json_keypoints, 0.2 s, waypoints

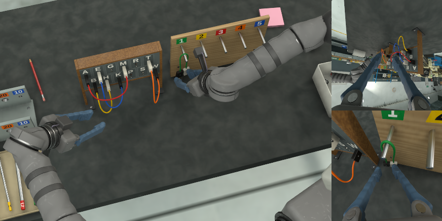R 640 21 90, 65 3 -76, 6 -100 0, 33. L 617 354 204, 13 -78 -62, 99 16 0, 36. Camera -50 572 1585, 38 -26 -89, -56 -83 0
{"right": {"points": [561.1, 16.6, 180.9, 638.1, 47.2, 90.2, 641.1, -5.9, 90.4]}, "left": {"points": [601.5, 447.0, 277.6, 644.5, 358.3, 203.7, 589.2, 349.3, 203.5]}}

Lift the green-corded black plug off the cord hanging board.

{"right": {"points": [580.2, 16.6, 176.8, 657.3, 47.7, 86.2, 660.5, -5.4, 86.3]}, "left": {"points": [601.6, 447.1, 277.7, 644.5, 358.4, 203.8, 589.2, 349.4, 203.6]}}
